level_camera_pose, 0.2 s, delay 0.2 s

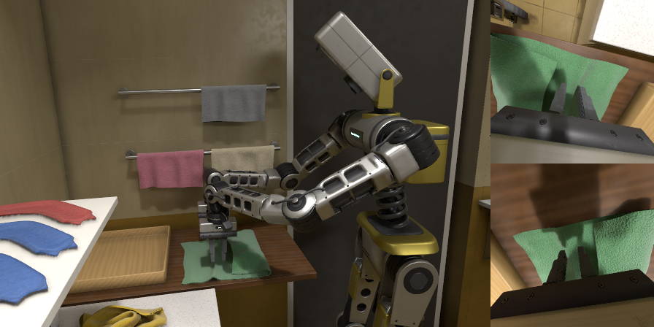R -127 523 1154, -3 100 -1, 99 3 17, 22. L -100 522 986, -4 100 -1, -99 -4 -16, 22. Base. Camera 571, -1 23 97, 100 3 0
R468631538497600499599503517022 L475630497496600499401496484022 B500500500

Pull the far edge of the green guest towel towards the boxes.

L475631496496600499401496484022 B576500512
